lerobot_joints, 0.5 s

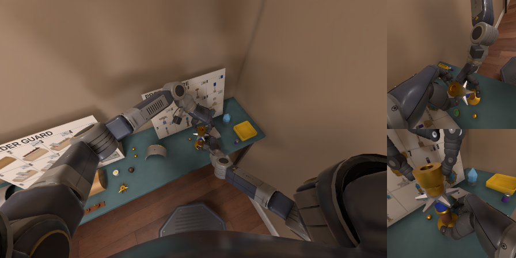R joints 90 21 -133 78 -49 -31 141, 473 -103 823, 45 55 -71, 78 -63 0, 30, tips 22 17 125, 18 77 125, 7 45 63, -10 42 56, -22 42 51. L joints 3 59 -71 55 88 -68 -66, 479 -96 964, -1 0 -100, 26 96 0, 35, tips 16 -20 124, 24 -72 126, 6 -69 125, -10 -43 56, -22 -42 51. Torso joints 725. Base. Camera 103 -10 1572, 53 -7 -85, -12 -99 0
{"right_j1.pos": 89.7, "right_j2.pos": 20.7, "right_j3.pos": -133.0, "right_j4.pos": 78.4, "right_j5.pos": -48.5, "right_j6.pos": -30.8, "right_j7.pos": 141.1, "right_grip.pos": 31, "right_thumb_x.pos": 22.1, "right_thumb_y.pos": 16.6, "right_thumb_z.pos": 124.7, "right_index_x.pos": 17.6, "right_index_y.pos": 77.2, "right_index_z.pos": 124.9, "right_middle_x.pos": 6.7, "right_middle_y.pos": 45.2, "right_middle_z.pos": 62.8, "right_ring_x.pos": -10.2, "right_ring_y.pos": 41.8, "right_ring_z.pos": 56.2, "right_little_x.pos": -22.0, "right_little_y.pos": 41.9, "right_little_z.pos": 50.7, "left_j1.pos": 3.2, "left_j2.pos": 58.8, "left_j3.pos": -71.5, "left_j4.pos": 54.7, "left_j5.pos": 87.9, "left_j6.pos": -67.6, "left_j7.pos": -65.6, "left_grip.pos": 36, "left_thumb_x.pos": 15.8, "left_thumb_y.pos": -20.3, "left_thumb_z.pos": 124.4, "left_index_x.pos": 23.8, "left_index_y.pos": -71.9, "left_index_z.pos": 125.5, "left_middle_x.pos": 6.4, "left_middle_y.pos": -68.9, "left_middle_z.pos": 125.3, "left_ring_x.pos": -10.5, "left_ring_y.pos": -42.7, "left_ring_z.pos": 56.2, "left_little_x.pos": -21.9, "left_little_y.pos": -41.8, "left_little_z.pos": 50.8, "t1.pos": 725.1, "forward.pos": 0.0, "left.pos": 0.0, "turn_left.pos": 0.0}

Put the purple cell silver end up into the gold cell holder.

{"right_j1.pos": 90.2, "right_j2.pos": 41.0, "right_j3.pos": -139.6, "right_j4.pos": 93.6, "right_j5.pos": -37.1, "right_j6.pos": -30.8, "right_j7.pos": 142.3, "right_grip.pos": 35, "right_thumb_x.pos": 15.5, "right_thumb_y.pos": 13.3, "right_thumb_z.pos": 124.7, "right_index_x.pos": 15.4, "right_index_y.pos": 79.9, "right_index_z.pos": 125.8, "right_middle_x.pos": 5.8, "right_middle_y.pos": 43.8, "right_middle_z.pos": 73.2, "right_ring_x.pos": -10.2, "right_ring_y.pos": 40.8, "right_ring_z.pos": 62.2, "right_little_x.pos": -20.9, "right_little_y.pos": 38.6, "right_little_z.pos": 56.5, "left_j1.pos": 8.1, "left_j2.pos": 62.1, "left_j3.pos": -70.5, "left_j4.pos": 62.3, "left_j5.pos": 87.4, "left_j6.pos": -70.5, "left_j7.pos": -51.1, "left_grip.pos": 57, "left_thumb_x.pos": 15.7, "left_thumb_y.pos": -11.8, "left_thumb_z.pos": 124.3, "left_index_x.pos": 23.8, "left_index_y.pos": -80.9, "left_index_z.pos": 125.5, "left_middle_x.pos": 6.4, "left_middle_y.pos": -81.8, "left_middle_z.pos": 125.3, "left_ring_x.pos": -10.4, "left_ring_y.pos": -41.1, "left_ring_z.pos": 64.0, "left_little_x.pos": -22.0, "left_little_y.pos": -39.5, "left_little_z.pos": 55.0, "t1.pos": 725.6, "forward.pos": 0.1, "left.pos": 0.0, "turn_left.pos": 0.0}
